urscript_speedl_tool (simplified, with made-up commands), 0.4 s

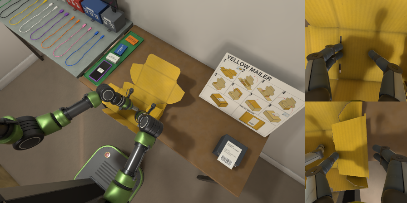R -27 883 255, 21 95 24, 83 -5 -56, 83, tips 0 -52 145, 12 47 147, -12 51 146. L -141 935 361, 14 95 28, 82 4 -56, 62, tips 0 39 146, 12 -39 147, -12 -40 147. Base. Camera 1757, -1 93 38, 100 2 0

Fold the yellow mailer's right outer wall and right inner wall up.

right: speedl(in_tool([0.033, 0.046, -0.103, 0.00, 0.00, 0.00]), a=5)
right: rq_move(42)
right: set_thumb([0.000, -0.014, 0.000])
right: set_index([0.000, 0.004, 0.000])
right: set_middle([0.000, 0.000, 0.000])
left: speedl(in_tool([0.000, 0.000, 0.000, 0.00, 0.00, 0.00]), a=5)
left: rq_move(116)
left: set_thumb([0.000, 0.006, 0.001])
left: set_index([0.000, 0.000, 0.000])
left: set_middle([0.000, 0.000, 0.000])
set_base([0.000, 0.000, 0.000])
